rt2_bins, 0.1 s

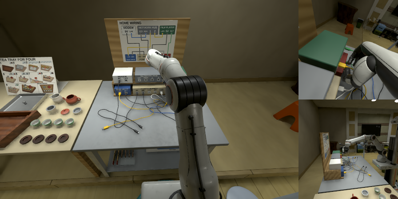R 787 -36 131, 31 -3 -95, -7 -100 1, 4, tips 25 48 155, 26 85 157, 9 62 105, -14 57 94, -30 55 85. Base. Head -2 42. Camera 26 154 651, 74 -3 -67, -3 -100 0

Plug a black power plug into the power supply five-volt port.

0 122 128 133 128 128 128 249 128 128 128 128 128 128 128 128 128 128 128 128 128 128 128 128 128 128 128 128
